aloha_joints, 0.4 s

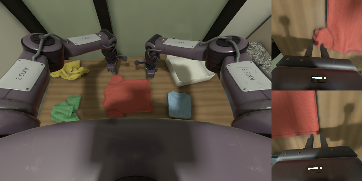R joints 78 13 -110 61 -65 1 49, 548 -91 58, 0 0 -100, 100 2 0, 22. L joints 80 13 -115 50 -63 9 33, 589 153 58, -1 1 -100, -99 13 1, 26. Torso joints 812. Base. Head 0 64. Camera 120 0 721, 43 0 -90, 0 -100 0
[1.391, 0.232, -2.006, 0.865, -1.096, 0.158, 0.580, 0.23, 1.367, 0.225, -1.920, 1.057, -1.131, 0.012, 0.849, 0.20, 0.812, 0.000, 0.000, 0.000, 0.001, 1.118]

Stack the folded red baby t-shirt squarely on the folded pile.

[1.379, 0.215, -1.999, 0.816, -1.112, 0.176, 0.603, 0.23, 1.354, 0.198, -1.926, 1.005, -1.132, 0.034, 0.830, 0.23, 0.812, 0.000, 0.000, 0.000, 0.002, 1.118]
